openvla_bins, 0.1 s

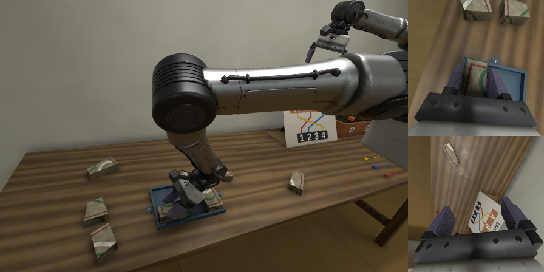R 458 -283 777, -25 86 44, -74 -47 48, 94. L -102 216 609, -73 69 1, -43 -46 77, 47. Base. Camera 536, 10 -88 -47

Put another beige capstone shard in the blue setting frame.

128 128 128 128 128 128 255 127 130 128 128 128 128 102 128 128 128
